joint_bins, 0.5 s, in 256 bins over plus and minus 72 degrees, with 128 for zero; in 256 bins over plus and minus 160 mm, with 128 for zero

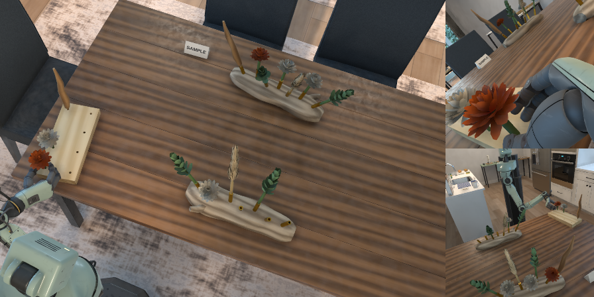R joints -104 13 106 -73 -95 138, 197 549 73, 50 78 -37, 84 -54 0, 30, tips 20 32 149, 30 80 150, 8 81 150, -13 48 79. Torso joints 439. Camera 146 -364 1746, 35 31 -89, 78 -62 9

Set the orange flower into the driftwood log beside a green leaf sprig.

130 130 125 129 130 128 65 128 129 128 128 127 128 128 127 128 128 128 128 128
